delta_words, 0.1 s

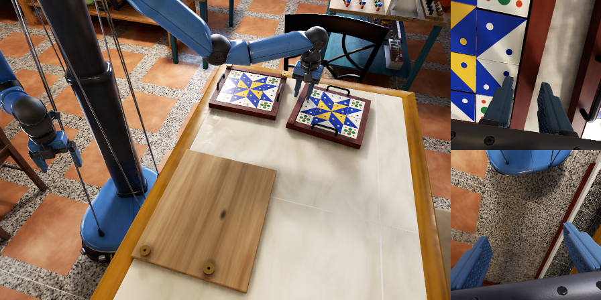R -514 771 630, 0 100 0, 98 0 21, 94. L 293 730 939, 0 100 1, -91 0 41, 34. Base. Camera 1793, 0 74 67, 100 -1 0

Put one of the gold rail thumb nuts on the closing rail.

L left 7 up 16 near 8 open 4 B500500500
